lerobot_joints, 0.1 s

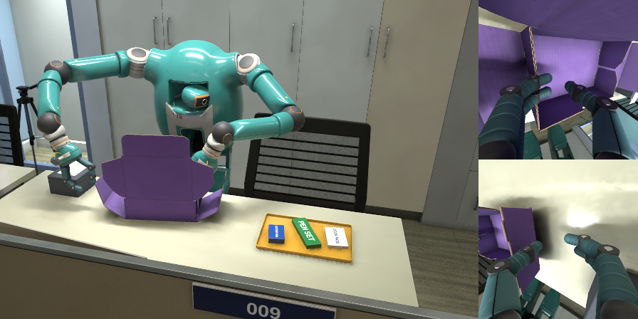R joints 85 70 -84 80 -58 53 -79, 562 -258 90, 10 47 -88, 8 -88 -46, 42, tips 0 -34 145, 12 17 144, -12 33 147. L joints 64 51 -49 96 -98 68 -36, 515 96 84, 9 -48 -87, 6 -87 49, 20, tips 0 19 146, 12 -17 147, -12 -18 146. Torso joints 451. Base. Camera 1747 442 762, -90 -13 -41, -15 99 2
{"right_j1.pos": 84.9, "right_j2.pos": 70.0, "right_j3.pos": -84.5, "right_j4.pos": 79.6, "right_j5.pos": -57.7, "right_j6.pos": 53.0, "right_j7.pos": -79.3, "right_grip.pos": 33, "right_thumb_x.pos": 0.0, "right_thumb_y.pos": -33.8, "right_thumb_z.pos": 145.2, "right_index_x.pos": 11.5, "right_index_y.pos": 17.0, "right_index_z.pos": 144.1, "right_middle_x.pos": -11.5, "right_middle_y.pos": 33.0, "right_middle_z.pos": 146.8, "left_j1.pos": 64.4, "left_j2.pos": 51.1, "left_j3.pos": -48.6, "left_j4.pos": 96.0, "left_j5.pos": -97.6, "left_j6.pos": 67.8, "left_j7.pos": -36.1, "left_grip.pos": 16, "left_thumb_x.pos": 0.0, "left_thumb_y.pos": 19.1, "left_thumb_z.pos": 145.9, "left_index_x.pos": 11.5, "left_index_y.pos": -17.5, "left_index_z.pos": 147.0, "left_middle_x.pos": -11.5, "left_middle_y.pos": -17.7, "left_middle_z.pos": 146.4, "t1.pos": 451.2, "forward.pos": 0.0, "left.pos": 0.0, "turn_left.pos": 0.0}

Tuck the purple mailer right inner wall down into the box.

{"right_j1.pos": 85.0, "right_j2.pos": 69.8, "right_j3.pos": -84.4, "right_j4.pos": 79.3, "right_j5.pos": -57.7, "right_j6.pos": 53.2, "right_j7.pos": -79.4, "right_grip.pos": 29, "right_thumb_x.pos": 0.0, "right_thumb_y.pos": -33.4, "right_thumb_z.pos": 145.1, "right_index_x.pos": 11.5, "right_index_y.pos": 3.7, "right_index_z.pos": 138.8, "right_middle_x.pos": -11.5, "right_middle_y.pos": 32.5, "right_middle_z.pos": 146.5, "left_j1.pos": 63.8, "left_j2.pos": 50.7, "left_j3.pos": -48.7, "left_j4.pos": 94.7, "left_j5.pos": -97.1, "left_j6.pos": 67.3, "left_j7.pos": -37.5, "left_grip.pos": 22, "left_thumb_x.pos": 0.0, "left_thumb_y.pos": 19.0, "left_thumb_z.pos": 145.9, "left_index_x.pos": 11.5, "left_index_y.pos": -32.5, "left_index_z.pos": 150.0, "left_middle_x.pos": -11.5, "left_middle_y.pos": -20.2, "left_middle_z.pos": 147.3, "t1.pos": 450.6, "forward.pos": -0.1, "left.pos": -0.1, "turn_left.pos": 0.0}
